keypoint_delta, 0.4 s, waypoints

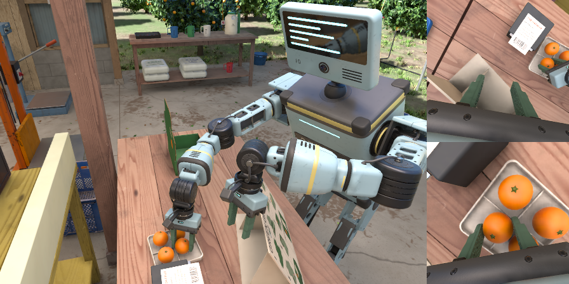R -100 800 725, -5 99 -16, -96 0 27, 51. L 70 584 591, -13 99 -11, -58 1 81, 50. Base. Camera 835, 0 48 87, 100 0 0

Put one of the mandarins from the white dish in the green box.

R504429523492501498502501501 L500500500 B500500500
